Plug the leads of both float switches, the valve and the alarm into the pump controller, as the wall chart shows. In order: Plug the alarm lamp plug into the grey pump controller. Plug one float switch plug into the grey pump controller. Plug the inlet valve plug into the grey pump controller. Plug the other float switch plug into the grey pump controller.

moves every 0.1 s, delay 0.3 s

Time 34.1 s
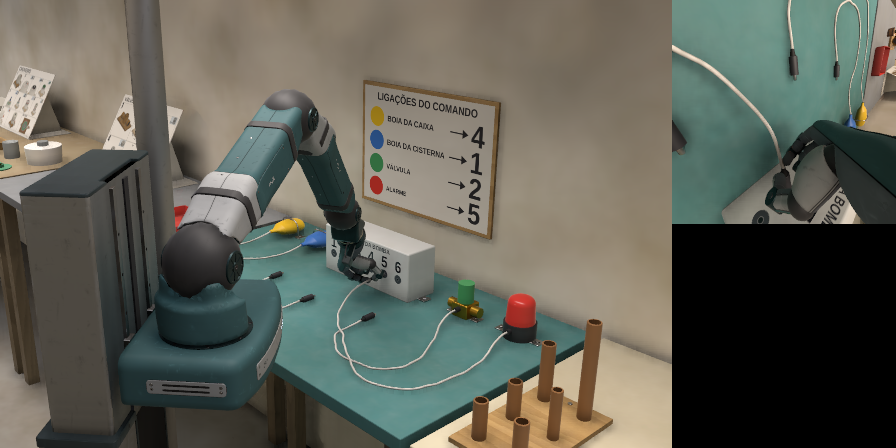C518 R528674673572567518441546566005t518531606i518560608m506543574e485562588

Rt500499500i500499500
Rt500504497i500495497m500500499
Rt501508495i502492495m500500497
Rt501511494i502490494
Rm500500497
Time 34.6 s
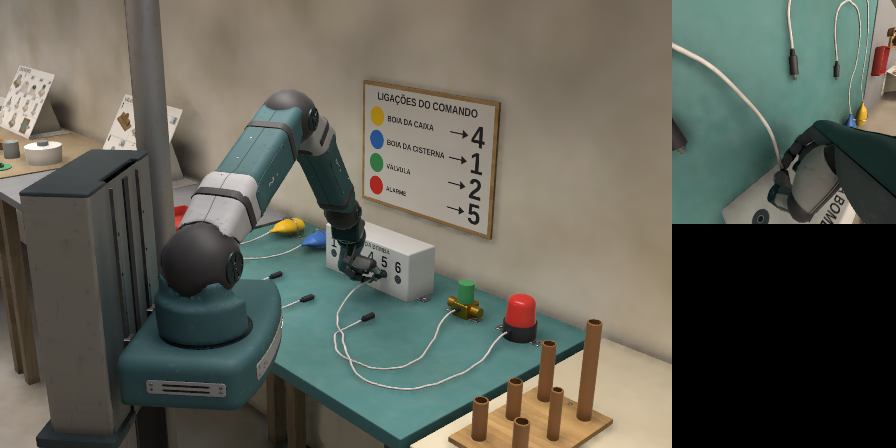C518 R528674673572567518441546566001t518533607i519555608m506543574e485562588

Rt500511495i501490495m500500497
Rt500504499i500497499m500500497
R500499500t500502500i500499500m500500497
Rt500503500i500498500m500500497
Rt500503499
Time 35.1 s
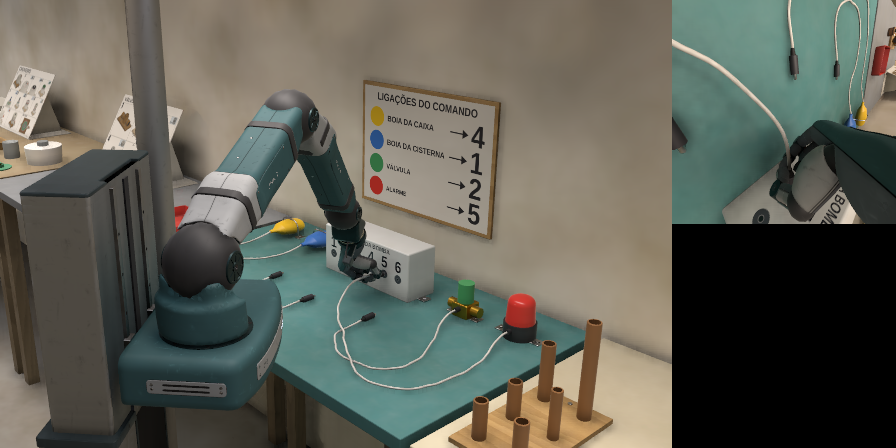C518 R528674673572567518441546566000t518539604i520549605m506544569e485562588

R500499501500501500500t500501500i500499500
Rt500495502i499508501m500500502
Rt499491500i498516501m500500506
Rt499490499i498517501m500500505
R501500500t499490500
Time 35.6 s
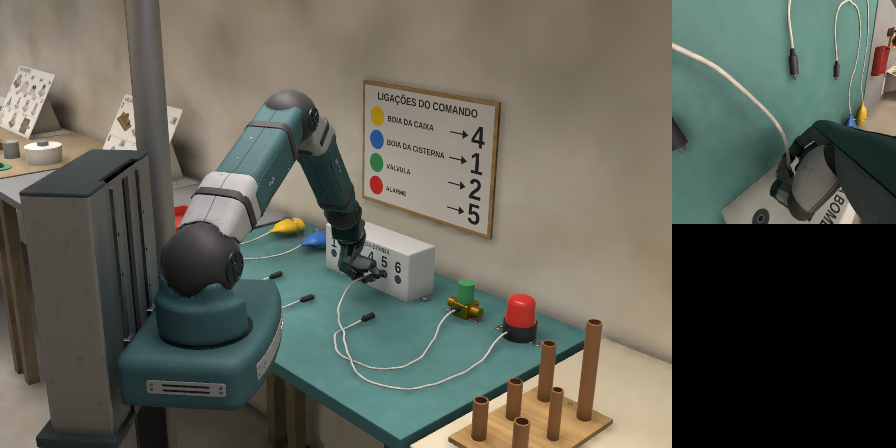C518 R528674673572567518441546567000t518539606i520549606m506544566e485562588

R501500500500500500500t499494501i499505500m500500503
R501500501t500498501
R501500502
R502500503
R503499503
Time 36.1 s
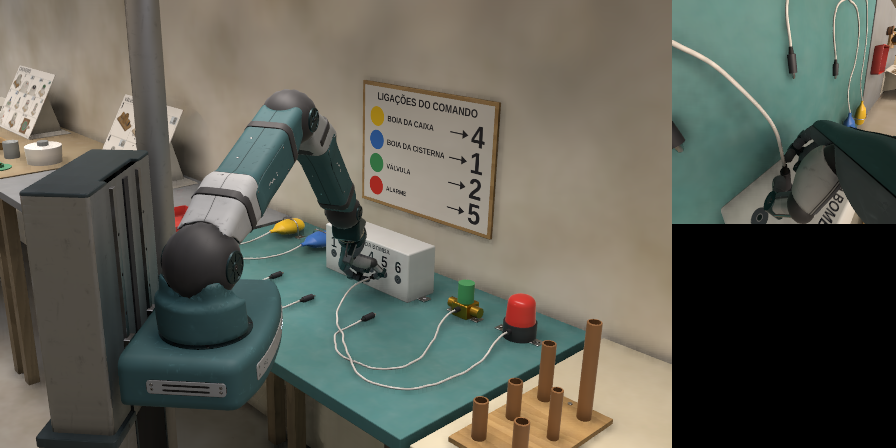C518 R529674673572567518441546567014t517526606i517567608m506543573e485563588

R502499502
hold
hold
hold
hold
